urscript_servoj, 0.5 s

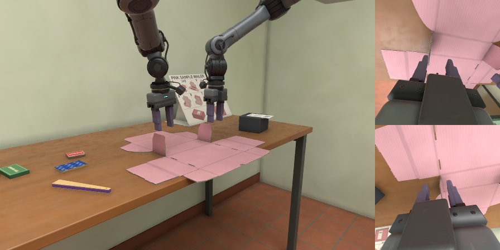R joints 77 21 -117 78 -56 -5 -31, 485 -138 106, 0 1 -100, 0 100 1, 46. L joints 65 19 -94 66 -65 -12 133, 522 102 110, 1 -10 -99, 0 -99 11, 47. Torso joints 575. Base. Camera -228 715 326, 70 -68 -22, -70 -72 0
servoj([1.3467, 0.3580, -2.0503, 1.3666, -0.9727, -0.0933, -0.5453]) # right
rq_move(129) # right
servoj([1.1377, 0.3340, -1.6323, 1.1439, -1.1277, -0.2150, 2.3231]) # left
rq_move(128) # left
set_torso([0.575])
set_base([0.000, 0.000, 0.0000])

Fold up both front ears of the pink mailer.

servoj([1.2973, 0.5527, -2.1139, 1.7154, -0.8682, -0.3000, -0.4710]) # right
servoj([1.0649, 0.6062, -1.6709, 1.5841, -1.0940, -0.3596, 2.4583]) # left
set_base([0.000, 0.000, 0.0001])
